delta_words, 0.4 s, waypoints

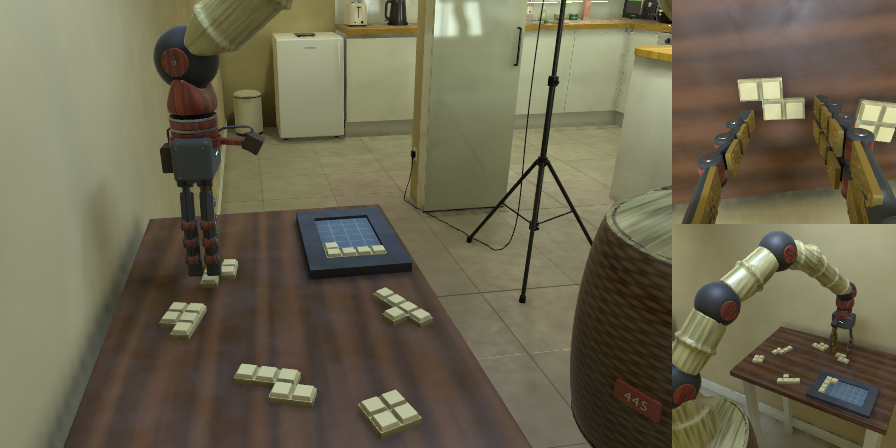R -193 367 773, 0 100 0, 5 0 -100, 60. Camera 414, 0 39 92, 100 1 0

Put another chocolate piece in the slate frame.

R down 22
